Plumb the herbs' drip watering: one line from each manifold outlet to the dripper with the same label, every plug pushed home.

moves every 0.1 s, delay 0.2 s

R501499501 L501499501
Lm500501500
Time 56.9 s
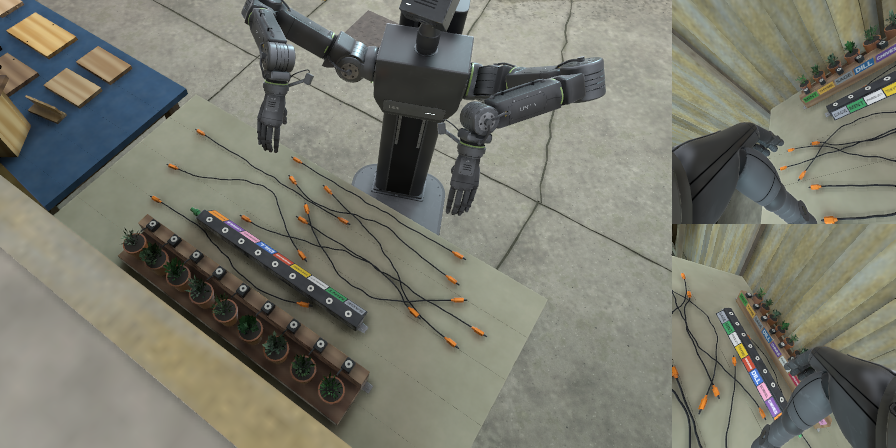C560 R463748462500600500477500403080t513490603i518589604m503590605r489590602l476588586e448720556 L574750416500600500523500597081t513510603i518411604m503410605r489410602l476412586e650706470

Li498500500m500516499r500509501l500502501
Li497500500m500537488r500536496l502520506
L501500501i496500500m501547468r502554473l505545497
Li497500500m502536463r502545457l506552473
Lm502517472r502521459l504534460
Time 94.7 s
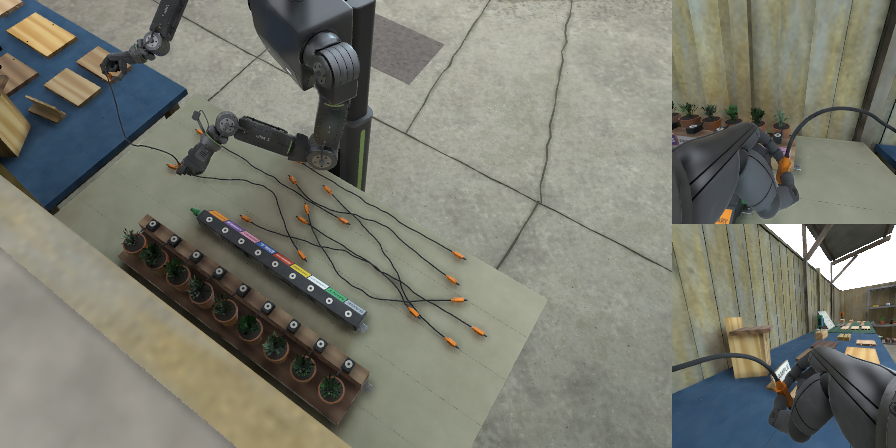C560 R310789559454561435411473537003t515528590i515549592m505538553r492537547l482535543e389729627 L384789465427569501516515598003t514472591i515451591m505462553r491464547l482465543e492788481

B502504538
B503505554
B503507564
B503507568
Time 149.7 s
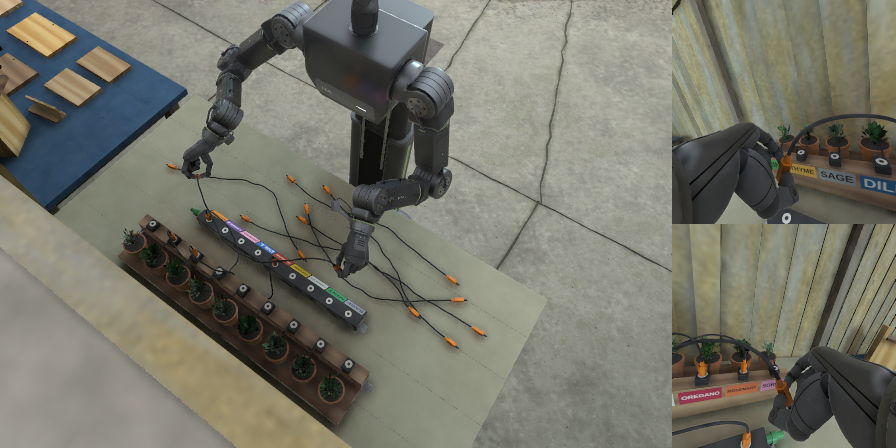C560 R403779448497585448405482476002t516529590i515550592m506538553r492536547l482535543e422766550 L502778376452582467486530594004t514473591i516451591m505462553r491464547l482465543e571787454

hold
hold
R501499502
R501500502
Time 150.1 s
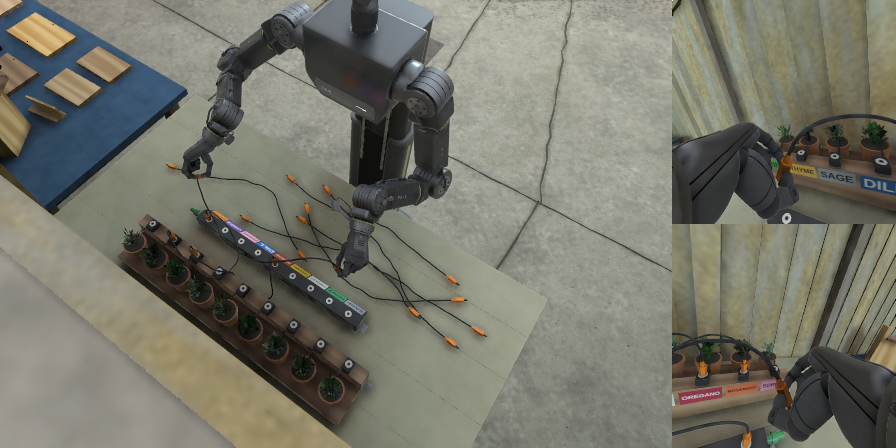C560 R403779448497585448405482476003t516529590i515550592m506538553r492536547l482535543e422766550 L502778376453582467486530594004t514473591i516451591m505462553r491464547l482465543e571787454

hold
hold
R501499501
hold
hold
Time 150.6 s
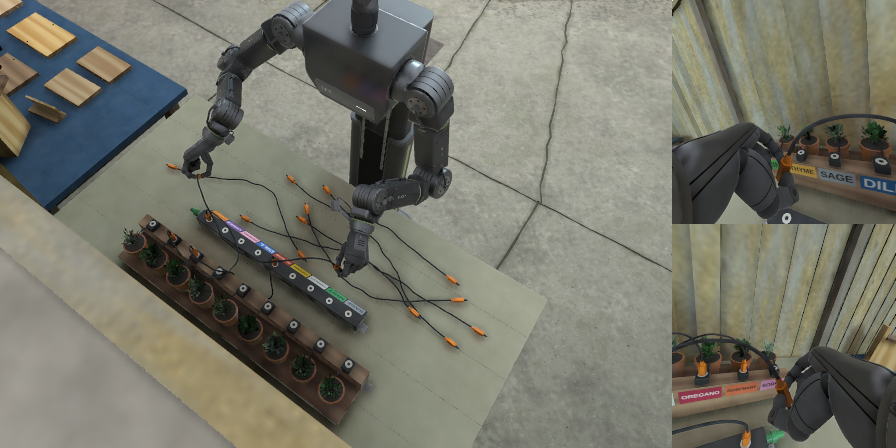C560 R403779448497585448405482476003t516529590i515550592m506538553r492536547l482535543e422766551 L502778376453582467486530594004t514473591i516451591m505462553r491464547l482465543e571787454

Le507497493
Le519492480
Le530486469
Le534481462
Rt499506497i501495497 Le533478460
Lt501494497e527478465
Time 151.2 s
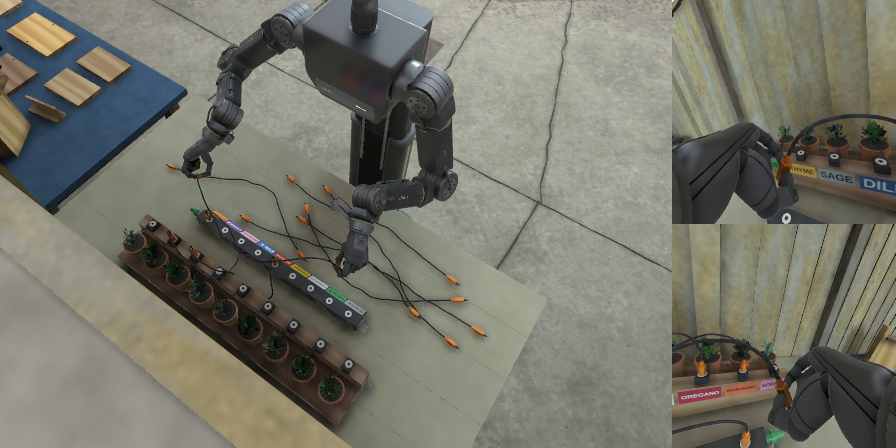C560 R403779449497585448405482476003t516529590i515550592m506538553r492536547l482535543e422766551 L502779376453582467486530594004t514473591i516451591m505462553r491464547l482465543e579784446

hold
hold
hold
hold
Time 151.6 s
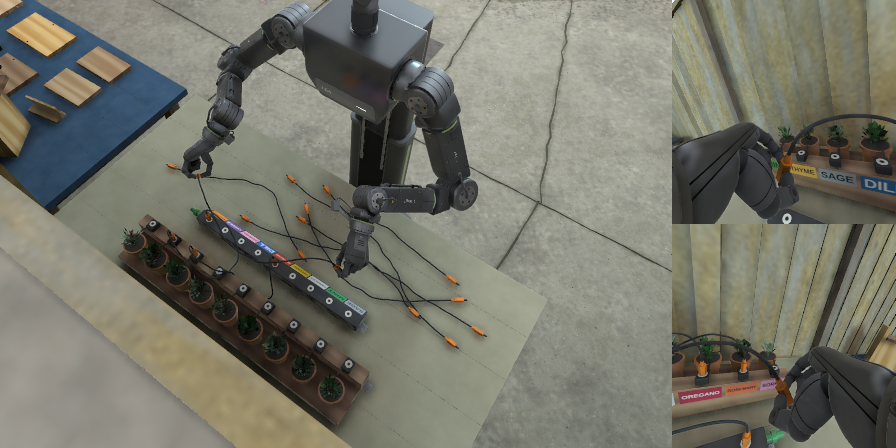C560 R403779448497585448405482476002t515529590i515550591m506538553r492536547l482535543e422766551 L502778376453582467486530594004t514473591i516451591m505462553r491464547l482465543e586778438

R505500491498500499500t500507497i501493497 L493499494501499503500t502492497i501506497
R511502481496500498500t501510495i502490495 L485500486501498505500t502489495i502509495
R520505468492501497500t501511495 L474500477502497508500e470506489
R527509461489502496500 L467501470502496511500t501488494i501510495e462506487
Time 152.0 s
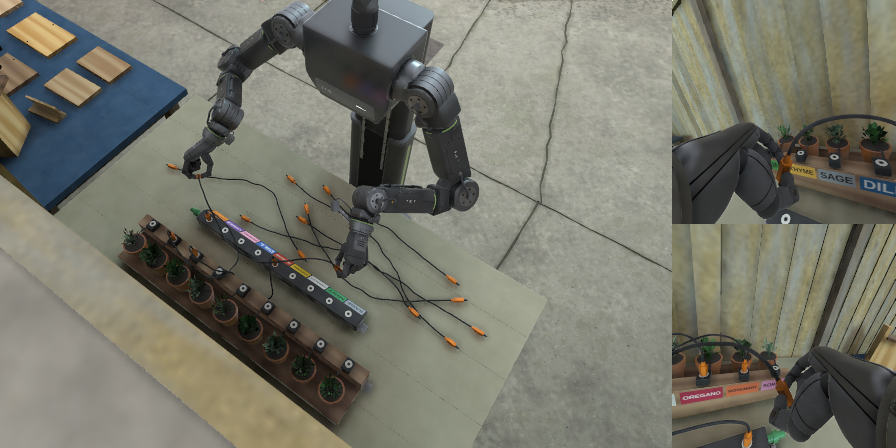C560 R404779446498584446405482476002t515529590i515550591m506538553r492536547l482535543e423767548 L500778374451581467484529595003t515472591i517451590m505462553r491464547l482465543e583779437

R534513459486502495500 L462501468502495513500t502486493i500512494e457506488
R538516461485502494500 L460501468502493515500t503484491i500513492e453506491
R541520464484502493500t501512494i501489494 L458501471502493515500t503481489i501515490
R542523467484502493500t501514492i502487492e541523481 L456502474502493516500t503479487i504517489
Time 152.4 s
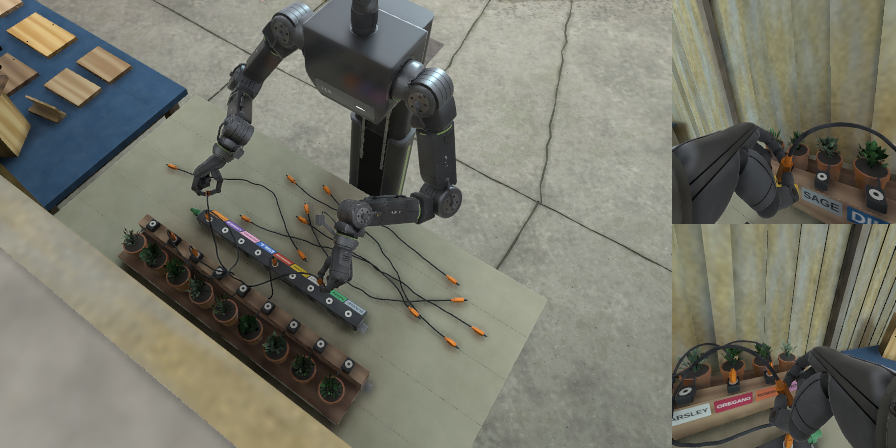C560 R414783432501576435403485480002t515529590i516550591m506538553r492536547l482535543e432777538 L487779363442575467475523594003t515472591i515452590m505462553r491464547l482465543e570781433

R543526469484502493500t502516491i503485491e543521484 L453504480501493516500t503478485i504519487
R542528471484502494500t503518489i504483489e544518486 L451506487501493515500t503477484i504520486e454498498
R541532473485502494500t503520487i504481487e545516486 L451511502501494514500e463497498
R539534475487502495500t503522485i504479485e542512486 L455515514502495513500e474496498
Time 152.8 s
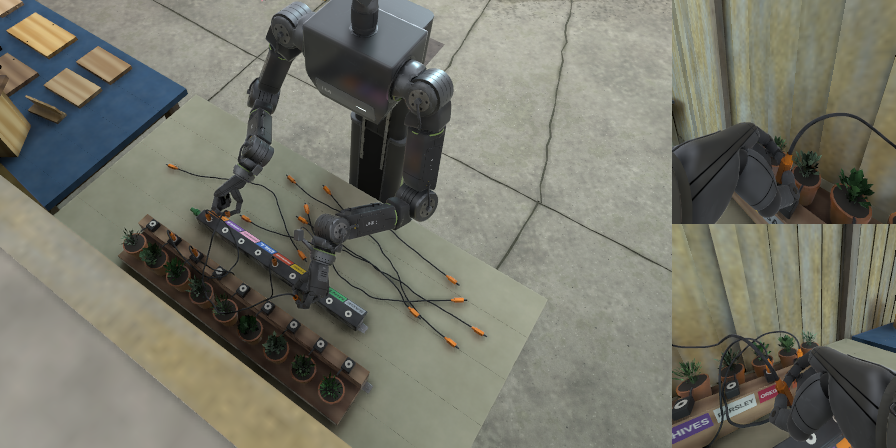C560 R429791420505562422402489485001t515530590i516550591m506538553r492536547l482535543e447785531 L471780355433564463464515592002t516472591i516452590m505462553r491464547l482465543e553782432

R533535478490501496500e527507486 L464522518501496510500e485496496
R526533482e509502485 L475526515501497507500e493495492
R517529487497500499500t502521486e496499486 L484526509t502480486i504518487e498495490
R510524490499500499500e495499488 L490524505t502478484i505520485e499496493
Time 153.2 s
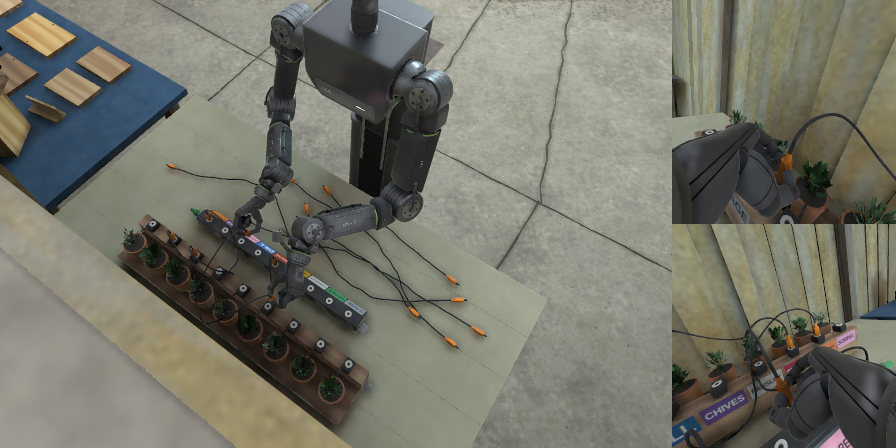C560 R440803412506552415401492488001t516530590i515550591m506538553r492536547l482535543e458788527 L458787360427556460457509590002t516471591i515451591m505462553r491464547l482465543e546780431

R505518495e498499492 L494517503t502479486i504519487
R503512497t501519487i504481486 L497511502t501484490i503515491m500500499r500499499l500500499
Rt500515491i503484490m500500499l500500499 L499505502t500488493i502511494l500499499
Rt500510494i502488493 Lt500490494i502510495
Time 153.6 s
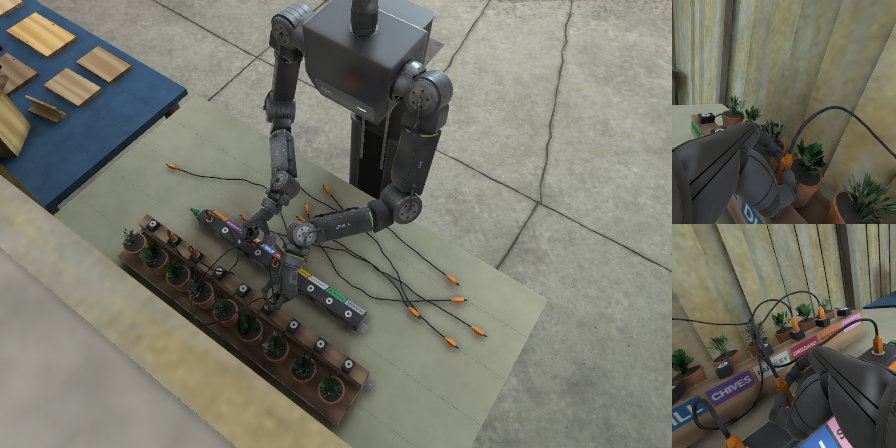C560 R443810408506551414401493488001t516530590i515550591m506538553r492536547l482535543e457788524 L455794361427555460457508590002t516471591i516451591m505462552r491464547l482465543e546779429

Rt500509495i502489494
L501500501t501489494l500501500
Ri499490494m500500501
hold
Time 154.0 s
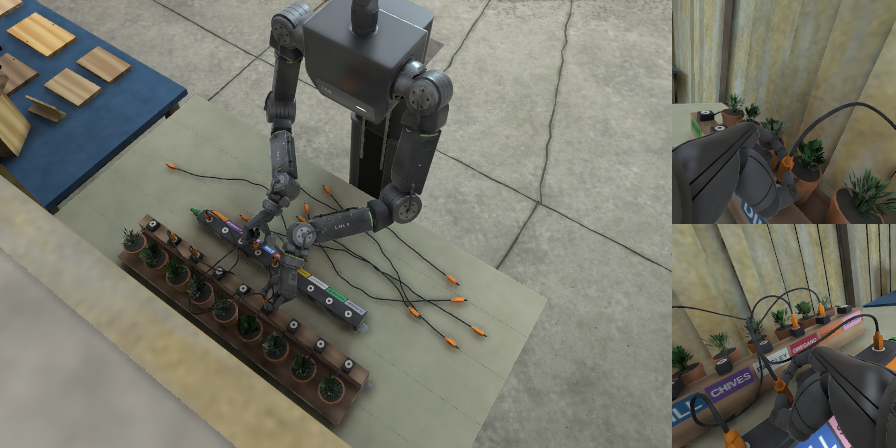C560 R443810408507551414401493488001t515529590i517550592m506538552r492536546l481535542e457788524 L455794361427555460457508590002t514472591i518452591m505462552r491463546l481464542e546779429

hold
hold
R501500501
L500499502
